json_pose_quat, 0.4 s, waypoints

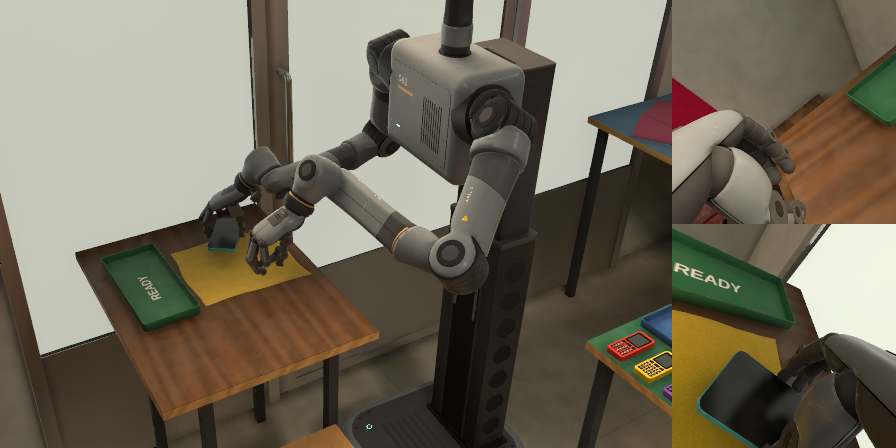R 455 -369 59, -1 -1 -100, 84 -54 -1, 68, tips 17 4 124, 27 88 125, 6 89 124, -13 42 57. L 497 24 217, 0 -1 -100, -100 -1 0, 27, tips 17 -25 123, 25 -69 124, 6 -68 125, -13 -40 66. Base. Camera 1032 1304 1187, -40 -74 -53, -88 47 1
{"right": {"position": [0.455, -0.369, 0.059], "rotation": [0.000, 0.876, 0.482, -0.009], "gripper": 0.068, "thumb": [0.017, 0.004, 0.124], "index": [0.027, 0.088, 0.125], "middle": [0.006, 0.089, 0.124], "ring": [-0.013, 0.042, 0.057]}, "left": {"position": [0.497, 0.024, 0.217], "rotation": [0.005, 0.712, -0.702, 0.003], "gripper": 0.027, "thumb": [0.017, -0.025, 0.123], "index": [0.025, -0.069, 0.124], "middle": [0.006, -0.068, 0.125], "ring": [-0.013, -0.040, 0.066]}, "base": [0.000, 0.000, 0.000]}

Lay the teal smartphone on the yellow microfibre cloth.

{"right": {"position": [0.452, -0.320, 0.059], "rotation": [-0.002, 0.769, 0.639, -0.007], "gripper": 0.053, "thumb": [0.018, 0.020, 0.124], "index": [0.026, 0.080, 0.125], "middle": [0.006, 0.082, 0.124]}, "left": {"position": [0.441, -0.062, 0.179], "rotation": [0.006, 0.711, -0.703, 0.004], "thumb": [0.017, -0.025, 0.124], "index": [0.025, -0.069, 0.125], "ring": [-0.013, -0.040, 0.067]}}
